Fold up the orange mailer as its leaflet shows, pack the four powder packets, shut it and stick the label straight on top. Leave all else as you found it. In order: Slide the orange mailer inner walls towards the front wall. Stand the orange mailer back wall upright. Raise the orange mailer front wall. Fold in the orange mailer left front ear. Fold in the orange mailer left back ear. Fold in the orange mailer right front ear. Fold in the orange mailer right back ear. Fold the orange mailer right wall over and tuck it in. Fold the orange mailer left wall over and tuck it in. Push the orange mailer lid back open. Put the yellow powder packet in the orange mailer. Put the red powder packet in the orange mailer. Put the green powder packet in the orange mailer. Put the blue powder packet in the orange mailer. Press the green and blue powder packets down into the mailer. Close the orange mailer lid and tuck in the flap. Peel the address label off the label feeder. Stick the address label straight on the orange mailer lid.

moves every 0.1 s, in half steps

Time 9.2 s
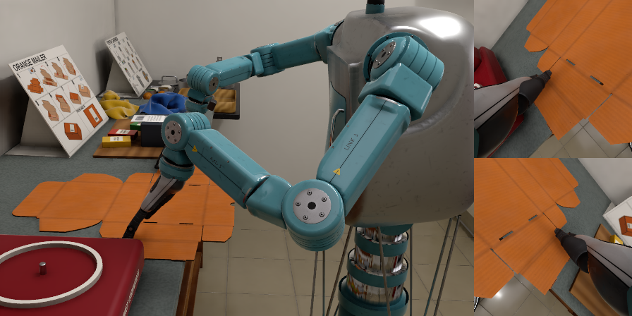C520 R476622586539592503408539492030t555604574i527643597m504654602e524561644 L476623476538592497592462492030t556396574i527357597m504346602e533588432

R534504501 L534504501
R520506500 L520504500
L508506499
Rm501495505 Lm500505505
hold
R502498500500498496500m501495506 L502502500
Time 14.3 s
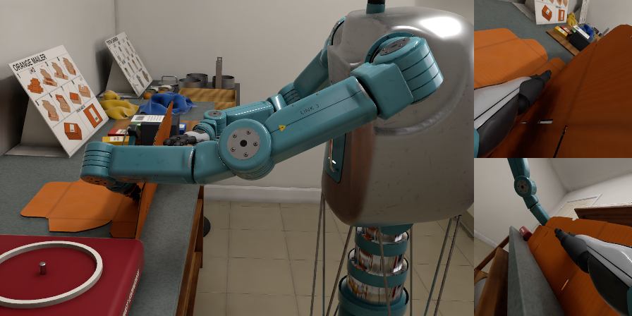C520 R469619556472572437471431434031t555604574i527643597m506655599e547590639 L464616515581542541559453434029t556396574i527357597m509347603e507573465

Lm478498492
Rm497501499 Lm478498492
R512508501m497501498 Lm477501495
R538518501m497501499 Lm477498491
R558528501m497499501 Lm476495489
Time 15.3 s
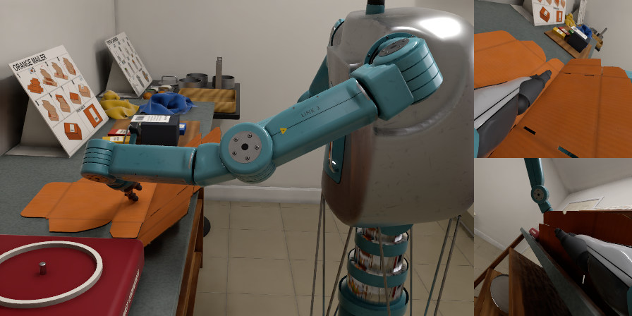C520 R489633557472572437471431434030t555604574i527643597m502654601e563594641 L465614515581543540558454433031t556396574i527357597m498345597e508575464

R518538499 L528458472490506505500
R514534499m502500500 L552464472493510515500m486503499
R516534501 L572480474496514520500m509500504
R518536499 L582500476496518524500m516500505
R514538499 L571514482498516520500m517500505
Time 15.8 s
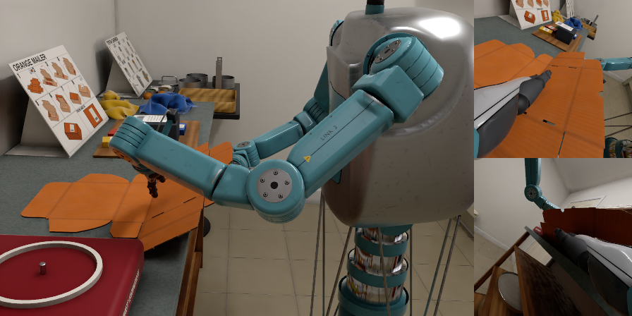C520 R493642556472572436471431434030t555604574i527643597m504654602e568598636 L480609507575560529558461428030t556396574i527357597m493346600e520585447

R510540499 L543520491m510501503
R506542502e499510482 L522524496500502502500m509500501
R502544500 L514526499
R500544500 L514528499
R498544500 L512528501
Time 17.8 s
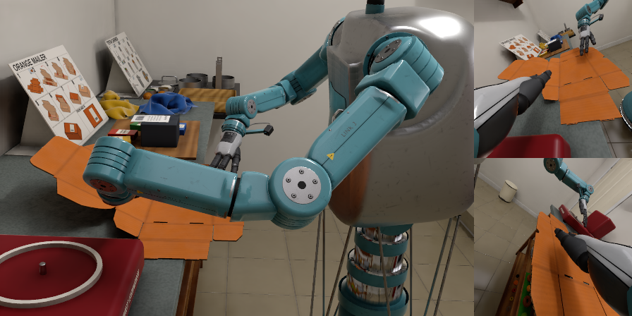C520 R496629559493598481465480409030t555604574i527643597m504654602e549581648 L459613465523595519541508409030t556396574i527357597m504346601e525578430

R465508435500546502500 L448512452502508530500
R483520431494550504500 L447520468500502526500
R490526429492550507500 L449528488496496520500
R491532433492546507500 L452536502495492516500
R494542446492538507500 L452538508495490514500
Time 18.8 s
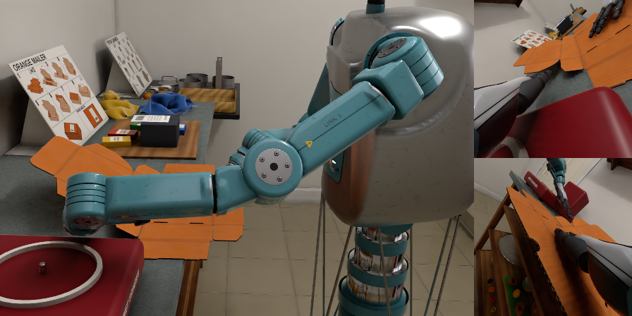C520 R488642536477595482425470441033t555604574i526646593m504657597e560607618 L435626460492599515545517412030t556396574i527357597m504346601e515574440

R502516502504500496500m501495506
Ri501497504m501494507
Rm501493508
Ri501496505 L495506510500498500500
Ri501495506 L490514531500496500500
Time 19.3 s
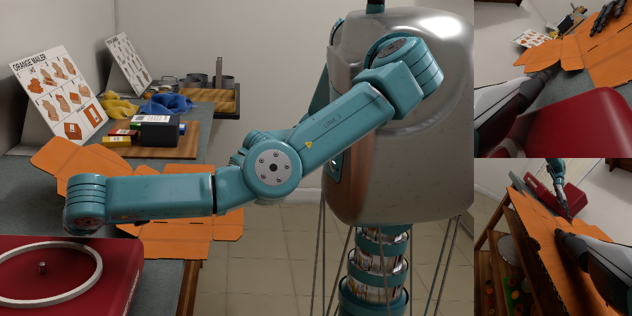C520 R488642536475595481425469441032t555604574i527646594m504656598e561607618 L434627461492599515546517413030t556396574i527357597m504346601e515575441

Rm501493508 L487520545500494500500
Ri500495506m501493508 L486522549500492500500
Ri500494507m500492509 L484524549500492500500
L484524549500492500500
Rm500492509 L489500535500498500500
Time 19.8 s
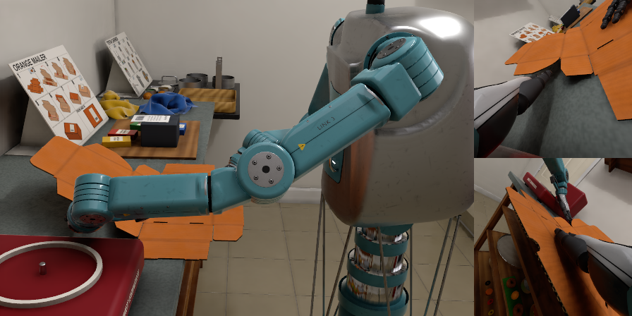C520 R488641536475595481425469442031t555604574i527645596m504656599e561607618 L431633474491599514551517416030t556396574i527357597m504346601e514578448

Ri500494506m500491510 L495464510500508500500
L502438494502518502500
Ri500494506m501490511 L509434489506526504500
L519442490508528503500
Ri500494506 L526448494508526501500
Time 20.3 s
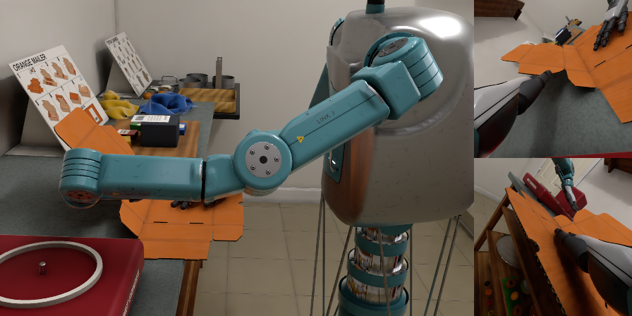C520 R488641536475595481425468442030t555604574i527643597m504655601e561607618 L433618473492598520534521408030t556396574i526357597m504346601e512573445

Ri500494506m501490511 L534456497508526501500
Ri500494507 L540462499510524501500i501499500e514502473
L548472500510520501500
Rm501490510 L556478502508514501500
L564486503508510499500i502499498
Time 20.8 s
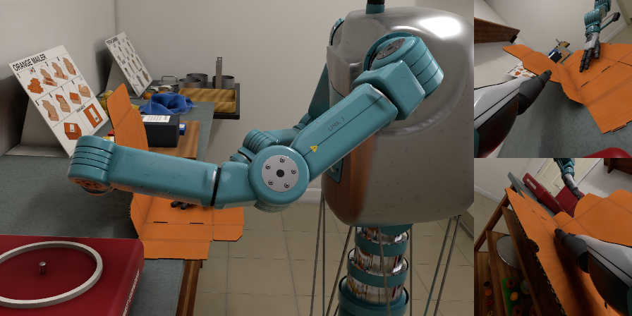C520 R488641536475595480425468442030t555604574i527643598m504654602e561607618 L446609473494596528517528406030t556396574i526356597m504346601e518576438

Ri501495505 L571490505506506500500i502499499
L575496504504504500500
Rm501490510 L577502504
L575508504i502502501
Ri500496505 L574514502i502503502
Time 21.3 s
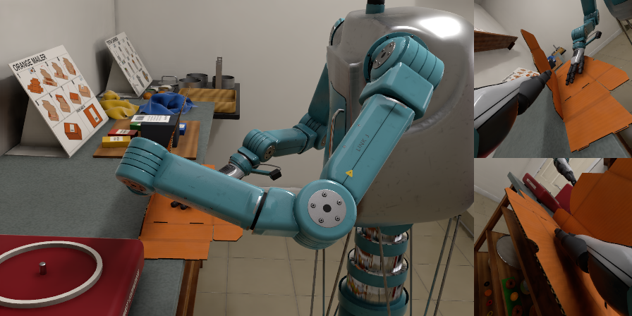C520 R488641536475595480425468442030t555604574i527643598m505654602e561607618 L466610474495595530516530406029t556396574i526357598m504346601e535586428

L572522502i502501500
L570532501i502499498
Ri500496504m500489510 L564542501i502498498
L560548501
L552554500i502499499
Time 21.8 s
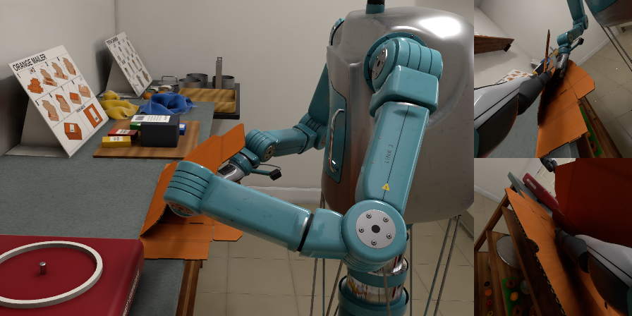C520 R488641536475595480425468442030t555604574i527643597m504654601e561607618 L483619475495595530516531406030t556396574i526355595m504346601e552591422

L548560500i502500501
Rm500488511 L536550501i503501501
Ri500496504 L518528501
Rm501489511 L488494501i504503503
Rm501490511 L454458500i504503503m501501502
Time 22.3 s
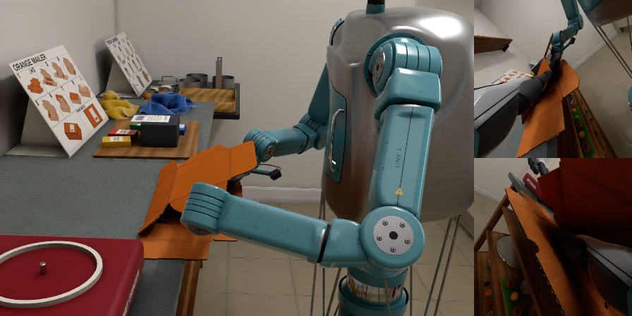C520 R488641536475595481425468442030t555604574i527643597m504654601e561607618 L487625475495595531515531406030t556396574i528356597m504346601e560593422

L428434500i502502502m500501501
Ri500496504m501488512 L418428500i501500499
L412438499i500499497
L404458497i499498496
L398478498i499498496
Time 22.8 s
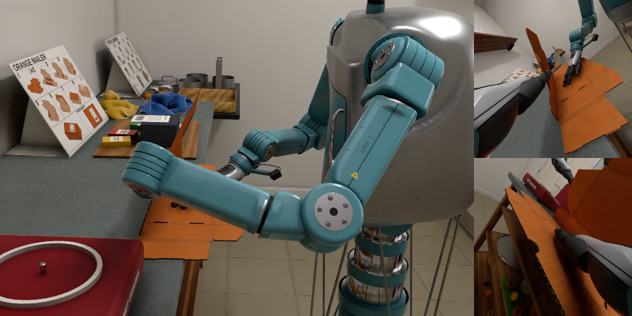C520 R488641536474595481425468442029t555604574i527643597m504653602e561607618 L464610474496595531515531406028t556396574i528360601m504347602e537587427

L396492498496496500500i499497495
L397502496494494500500i499497495
L397510494494494500500i499497496
L421510494494494500500
L460506497i500497496
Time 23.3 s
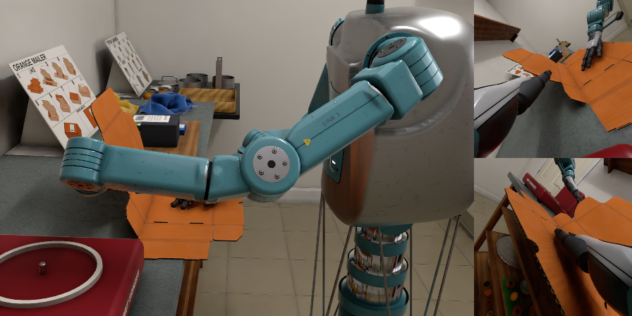C520 R488641536474595480425468442029t555604574i527643597m504653602e561607618 L441610473496596527519527406028t556396574i527359600m504347602e514573440

Ri500497504 L490504497498498502500
hold
Ri500497503m501488512
L498502500
L500500494
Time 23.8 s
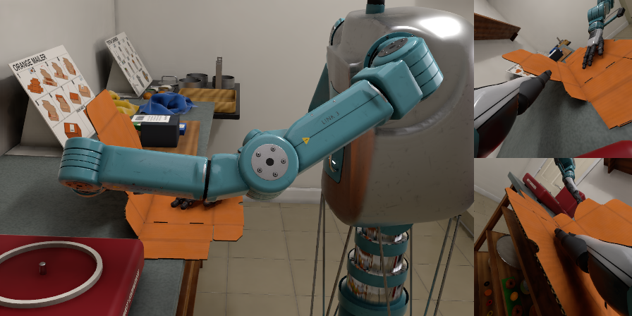C520 R488641536475595480425468442030t555604574i527643597m504654602e561607618 L440611473495596527519527406028t556396574i527359600m504347602e514573441

L505496467502498500500
L511492437504496502500
Ri500497504 L514490421504496502500
L514490425504498502500
L509492455502498500500
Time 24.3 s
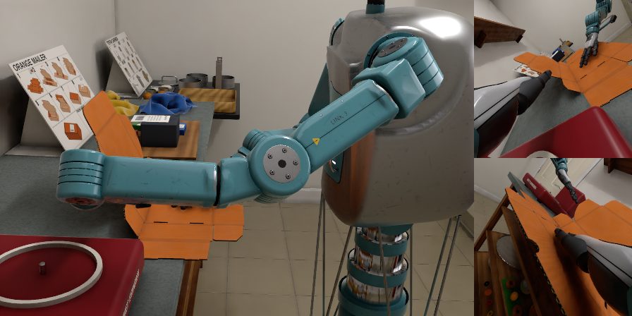C520 R488641536475595480425468442030t555604574i527643597m504654602e561607618 L443608457493595530521530407028t556396574i527359600m504347602e517571434

L501498484
Rm501487512
Ri501497503
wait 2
Rm501487512
L498502502
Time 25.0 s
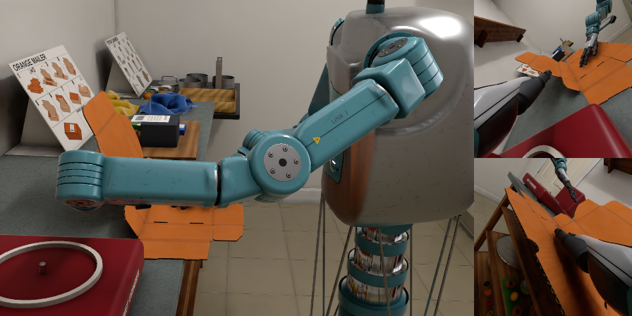C520 R488641536474595480425468442029t555604574i527643597m504653602e561607618 L443608456493595529522530407028t556396574i527359600m504347602e517570434

Ri500498502
hold
Rm500487513
hold
R506514506 L516504501502498500500
R506504506 L546508502504496502500
R506494506507498489500 L573510504506494502500
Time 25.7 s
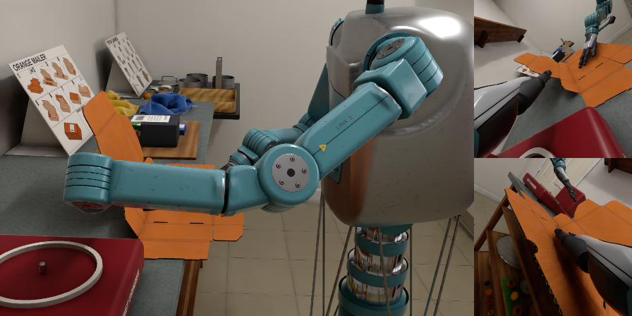C520 R488640536475595481425469441029t555604574i527642598m505653603e561607618 L447609457492595530523531408028t556396574i527359600m504347602e522575431

R509484507 L591516509506490502500e610562445
R509476507503498492500i500501499 L603524514508490501500
R510470505500502480500i500502498m500494506 L606528524510492503500
R512466503497508466500m500498502 L601532534510492503500
R512464499497512458500m500505496 L594538547510492503500
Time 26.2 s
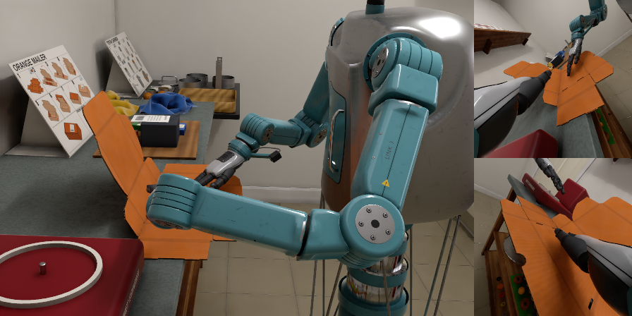C520 R491633537489598482421480443024t555604574i527643597m504642614e556606619 L473615462487593535530538412028t556396574i527359600m504347602e553589420

R512466497495512456500m500510490 L589542557510492503500
R508468499495512456500m500510490 L585544564510492503500
R506468500495512456500m500507492 L581544566510494503500
R502468500495514456500 L579544566510494503500
R498466498495514456500 L580544568510494503500
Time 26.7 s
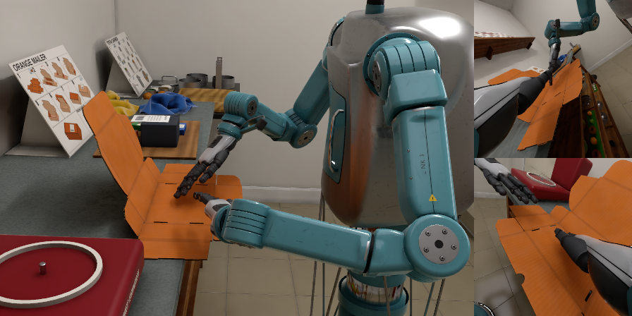C520 R494624537525594476412511453029t555604574i527643597m504653602e545605612 L495626478481589542535546418028t556396574i527359600m504347602e579597424

R496466500495512458500 L580544568510494503500
R494468500495512458500 L578542568510494503500
R490468501495514458500 L578542570510494503500
R488468501495512458500e456478481 L578544570508494505500
R486470503495512458500e450468500 L575548566510494505500
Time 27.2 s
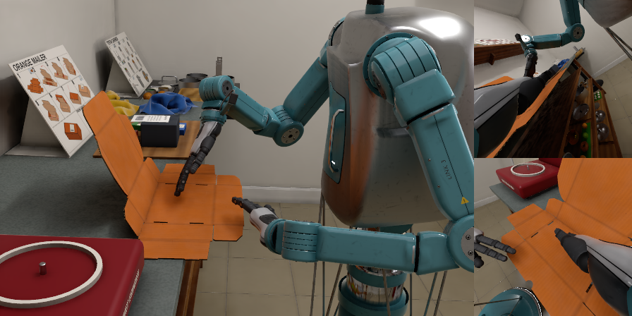C520 R494615537553579468417540461030t555604574i527643597m504654602e535601606 L514636495476584548538554425028t556396574i527359600m504347602e602599438

R484474503497512458500e451462512 L567552561512496505500
R484488503497510466500e467474509 L540566545514502505500
R488504503496508478500 L508576529515508507500
R494518500 L477568520515510507500
R498524500500502498500 L459550517510512505500
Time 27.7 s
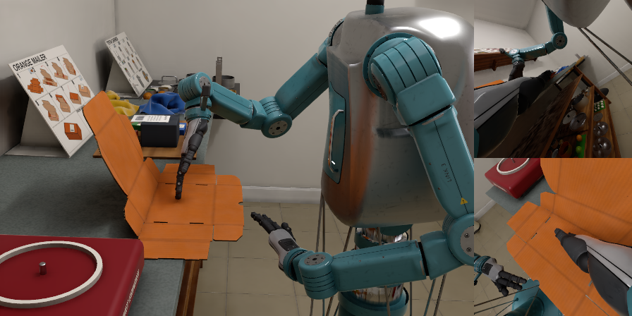C520 R491612537570559460429561466030t555604574i527643597m504654602e528596607 L523654509471575559533566432028t556396574i527359600m504347602e604604451

R500528500 L443524516506514504500
R500532500 L435504515502512500500
R502530498 L453498510498508498500
R504526498m495502498 L478500502
Rm493502498
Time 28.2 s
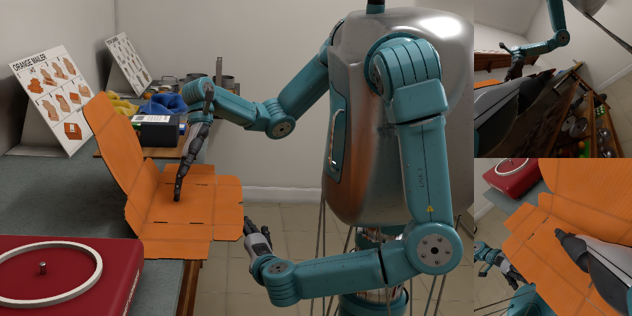C520 R490615537566562458425557467029t555604574i527643597m513652603e530597608 L512656512476574563526568431028t556396574i527359600m504347602e589609452

Rm491502498
R502518498503496486500m489502498
Rm488502499
Rm487501499 L500494500
Rm485501499 L504480500
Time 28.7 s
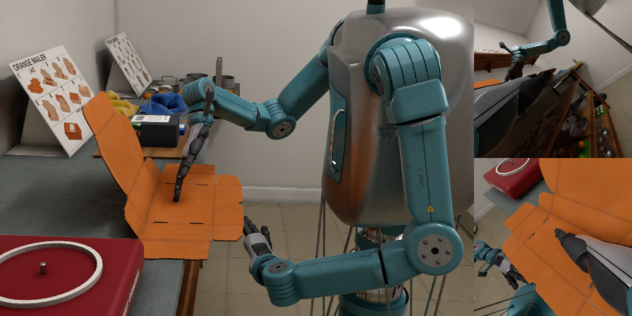C520 R490615537566562458425557466029t555604574i527643597m513653602e530597608 L512656512476574563526568431028t556396574i527359600m504347602e589609452

Rm484501498 L508464495496500498500
Rm484501498 L505454492486500495500
Rm483501498 L501448488479500492500
Rm483501499 L495444488479500492500m500499499
Rm482500500 L489444489479500492500
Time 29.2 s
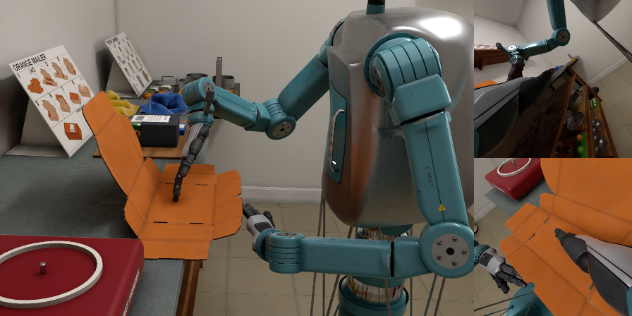C520 R491615537566562458425556465030t555604574i527643597m510653601e530597608 L513645509480583552529556423028t556396574i527359600m505349604e593605442

Rm482500499 L483444489479500492500m499497497
Rm481499500 L479446490479500492500m499496495
Rm481499499 L475450492479500492500
Rm480499499 L471456492479498490500
Rm479498499 L467460493479498490500m498494494
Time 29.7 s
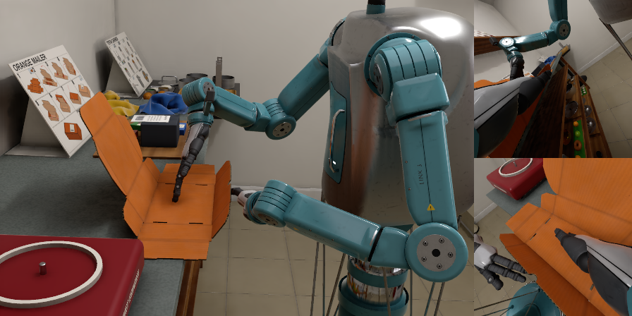C520 R491615536566562458425556464030t555604574i527643597m508655600e530597608 L509632506487593534533537413027t556396574i527358600m506349605e583604436

Rm479497500 L463464493479498492500m497495494
Rm478497500 L461468493479498492500m496495494
Rm478497500 L457474493479498490500
Rm478498499 L457480493477498490500m494494493
Rm478498500 L458486495479498492500m493494493
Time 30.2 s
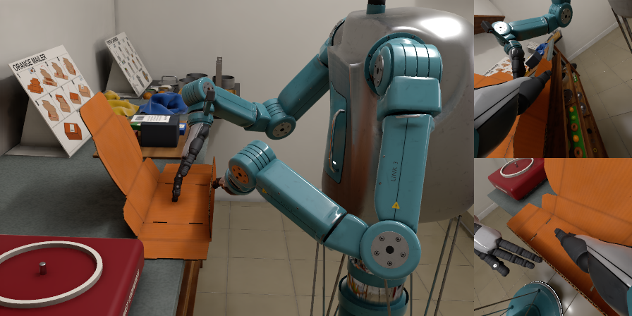C520 R491614536566563459425555464030t555604574i527643597m506655600e530597608 L500624504494599514534515407029t556396574i527358600m508347602e564604436

Rm478498500 L460494497483498491500
Rm478496501 L460504497487496493500m492497495
Rm478496501 L464516499492496495500m491499499
Rm478495502 L472522500m491500500
L484516499m491500500
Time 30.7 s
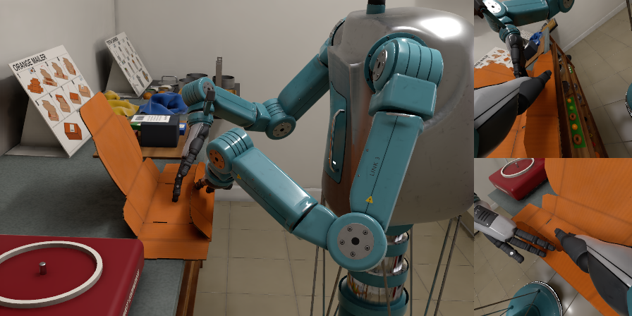C520 R491614536566563459425555463030t555604574i527643597m505655600e530597608 L492625503498600504535504406031t556396574i527358600m505341595e553603439

Rm478495502 L502504498502498500500m492503503
Rm478494502 L526494500506498502500m492504504e534506495
L544496503516498503500m494504505e563508489
Rm477494502 L552512504527498506500m497503503e591508483
Rm477494503 L555532506533498509500m497504504e609504483
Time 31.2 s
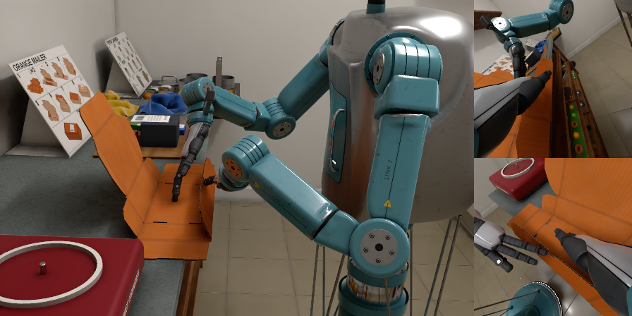C520 R490614536566563459425555463030t555604574i527643597m505654601e530597608 L500624504493599516534517408030t556396574i527358599m499344599e565604436

L553546508535500511500m498502502e614498491
L541542507529500510500m499503503
L520524502514498505500m504502502
Lm506501501
Lm506499500
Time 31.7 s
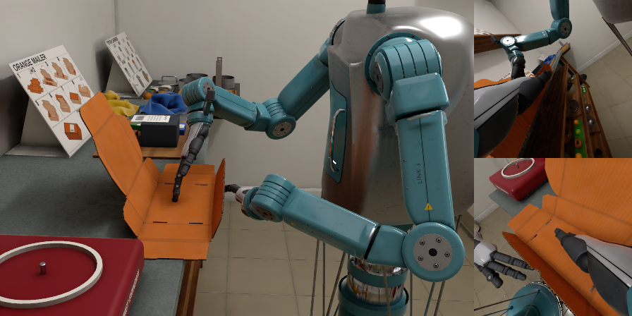C520 R490614536566563459425555463030t555604574i527643597m504654601e530597608 L508631506486593534533537413028t556396574i527358599m501348603e583603435

hold
Rm478493503 Lm501499500
hold
L509498491501494488500
L528494474504486470500
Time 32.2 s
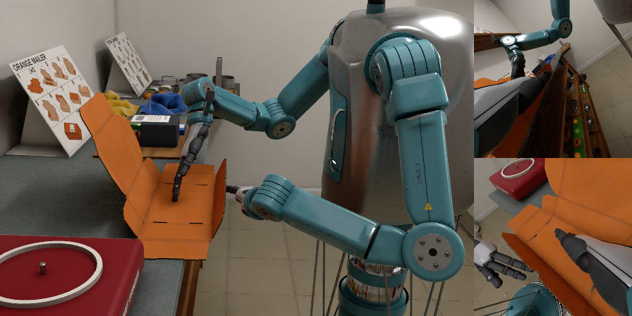C520 R490614536566563459425554463030t555604574i527643597m504653601e530597608 L509631505489593534536536414029t556396574i527358599m504346602e583603435

Rm478493504 L541490461507480455500
L543486457508476451500m500500499
L539484457508476449500
L537482459508476449500m500500499
L529482464506478449500
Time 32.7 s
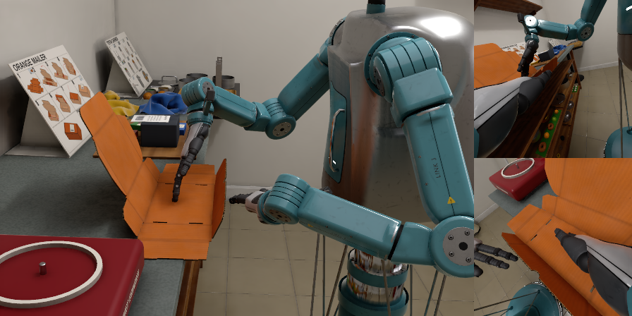C520 R490614536566563459425554463030t555604574i527643597m504654602e530597608 L522627494521588542565520426029t556396574i527358599m504347601e590597428

Rm478493504 L520482470508478451500e505490486
L508484475510478451500m500500501e497496492
L500486480510478451500
L495484482508478451500
Rm478494503 L493486483510478449500
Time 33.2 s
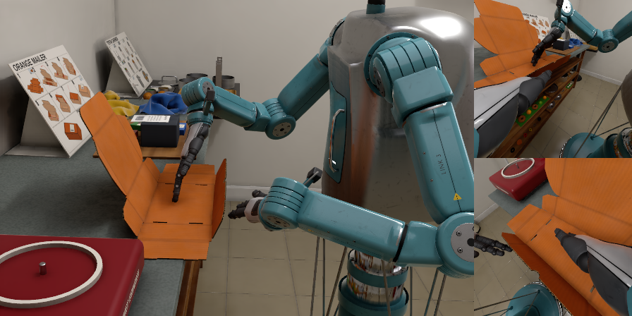C520 R490614536566563459425554463030t555604574i527643597m504654602e530597608 L526621488547569556581492442029t556396574i527358599m504346602e589595425

L488486481510478449500
Rm478494502 L484484479510478451500
Rm478494503 L479484482507482461500
Rm478494502 L471486484
Rm478494502 L463486487502500496500
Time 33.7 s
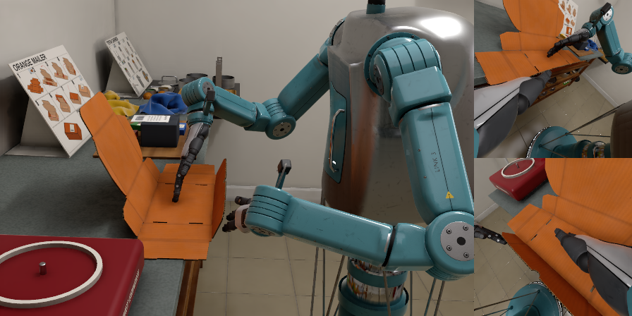C520 R490614536566563459425555463030t555604574i527643597m504654602e530597608 L522616484557545569582466454029t556396574i527358599m504347602e583594422

Rm478493503 L459486489500506500500
L459488493500508500500
Rm478494501 L458488495500510500500
Rm478495501 L458488501500512500500m500499498
Rm479495500 L458488507500512500500i501497495m501499498
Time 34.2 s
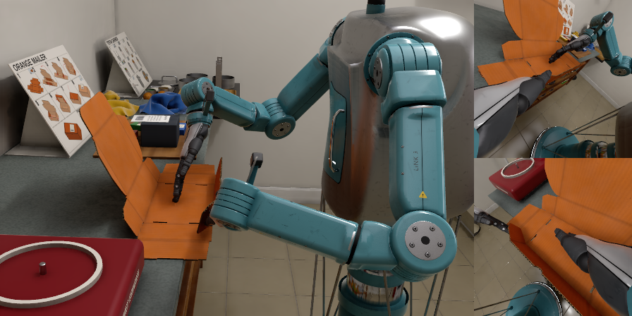C520 R490614536566563459425555463029t555604574i527643597m504652604e530597608 L512613482563544564578466447028t556396574i526359600m504347603e569594421

Rm479495500 L463488515500512502500i501497494m501500499
Rm479495499 L467488521500510502500i502496494
Rm478496498 L474490524500510502500i502497494
Rm479497497 L482492527500510500500i502498496
Rm479495499 L488494531500510500500
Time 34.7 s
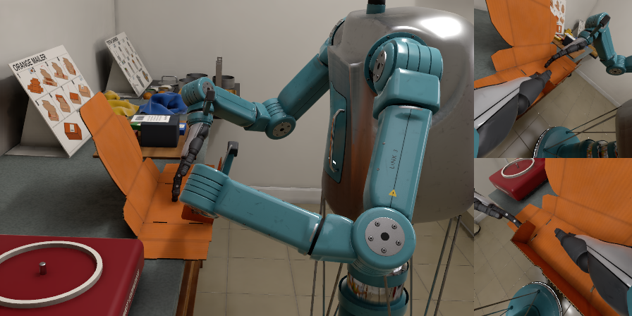C520 R490614536566563459425555463030t555604574i527643597m504654600e530597608 L505610487569545557572466440030t556396574i526356595m505347602e556595425

Rm479499496 L495496533500510500500
Rm479496501 L500498532500510500500
L506502532500508500500
Rm479495503 L511506533
Rm479495503 L517510533i500501502m500501501
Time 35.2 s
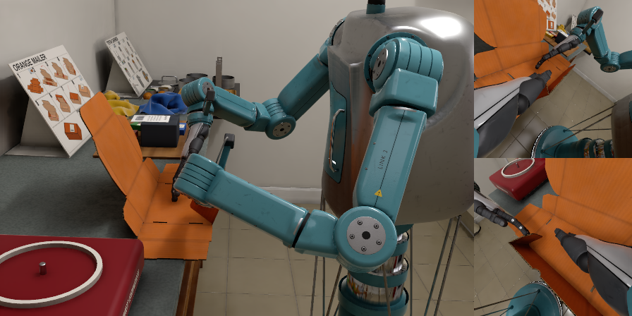C520 R490614536566563459425555463030t555604574i527643597m504654599e530597608 L506610495573545552568466435030t556396574i528356594m505347602e552597429

Rm479495503 L520512529i499501503
Rm479495503 L524516524i499502503m500501502
Rm479494503 L519514519i499501502
Rm479494504 L511508509i500500501
Rm479496501 L489498493m499500500
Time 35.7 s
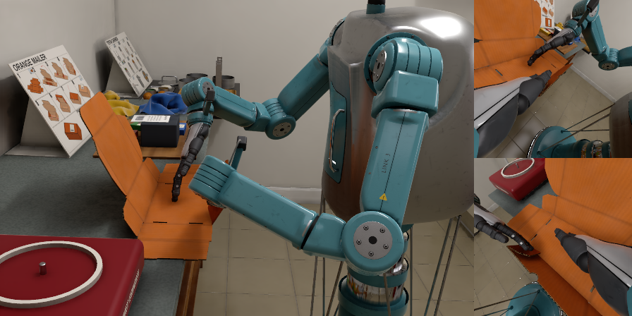C520 R490614536566563459425555463030t555604574i527643597m504654600e530597608 L511612501573545552568466435029t556396574i527357597m505347603e556599430

L470486474
Rm479495503 L463482457500498500500
Rm479495502 L470488448500494500500e495488486
Rm479495503 L484498443500488500500
Rm479494504 L502510444500486498500m501500500
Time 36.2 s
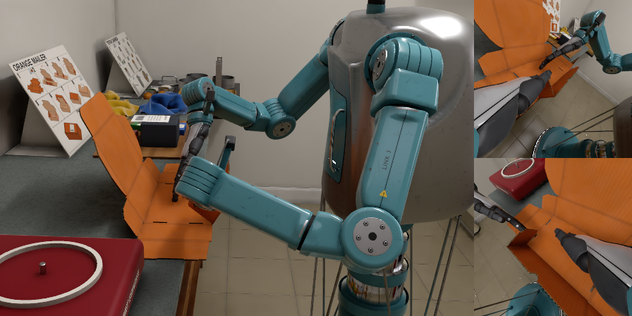C520 R490614536566563459425555463030t555604574i527643597m504654601e530597608 L505609490570545555571466438029t556396574i527357597m504347602e555596427

L509512457500488500500
Rm479495502 L504506480500494500500
Rm479494503
Rm479493504
Rm479495502
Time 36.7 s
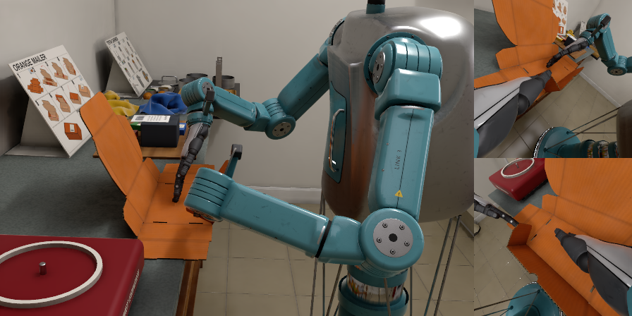C520 R490614536566563459425555463029t555604574i527643597m504653603e530597608 L506611484567545559574466442029t556396574i527357597m505347602e560595424

hold
Rm479495501 L493484490494494498500
Rm479495501 L482456473486484495500
Rm479495500 L459448461484484495500
Rm479495500 L429466459488496497500
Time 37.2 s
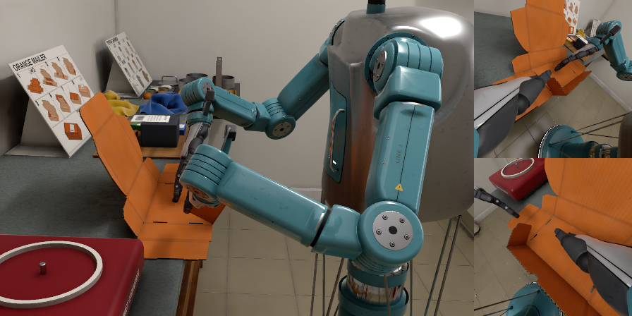C520 R490614536566563459425555463029t555604574i527643597m504653603e530597608 L500603478563549560578460452029t556396574i527357597m505347602e557590420

Rm479495500 L407488463494506496500
Rm479495499 L397498468496512498500
Rm479497498 L400508474498514500500
Rm479497497 L404520479498512500500
Rm479495499 L415532485498510500500
